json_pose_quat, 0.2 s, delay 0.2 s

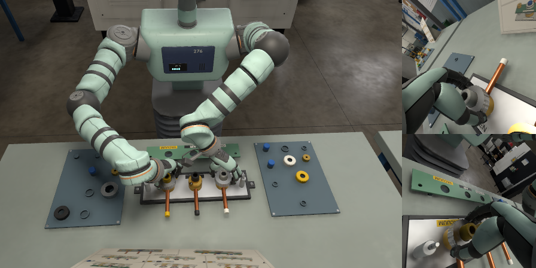R 542 -82 56, 0 0 -100, -67 74 0, 49, tips 13 6 105, 20 68 106, 5 68 106. L 545 87 55, 0 0 -100, -34 -94 0, 49, tips 12 -7 104, 20 -69 105, 5 -68 106. Base. Camera 988 -31 771, -65 7 -75, 7 100 2
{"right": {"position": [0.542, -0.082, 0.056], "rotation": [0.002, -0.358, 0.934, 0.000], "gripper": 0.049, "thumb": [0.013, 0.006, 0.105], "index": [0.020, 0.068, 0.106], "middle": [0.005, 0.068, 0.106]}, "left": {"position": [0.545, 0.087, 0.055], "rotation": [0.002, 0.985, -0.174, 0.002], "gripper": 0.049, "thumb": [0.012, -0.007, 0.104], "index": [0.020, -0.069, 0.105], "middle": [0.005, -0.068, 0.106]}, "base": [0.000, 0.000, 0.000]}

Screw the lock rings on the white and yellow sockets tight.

{"right": {"position": [0.542, -0.082, 0.055], "rotation": [0.000, -0.357, 0.934, -0.001], "gripper": 0.031, "thumb": [0.014, 0.026, 0.102], "index": [0.019, 0.059, 0.104], "middle": [0.005, 0.058, 0.103]}, "left": {"position": [0.545, 0.087, 0.056], "rotation": [0.000, 0.984, -0.176, 0.001], "gripper": 0.031, "thumb": [0.013, -0.026, 0.102], "index": [0.019, -0.059, 0.104], "middle": [0.005, -0.059, 0.103]}}
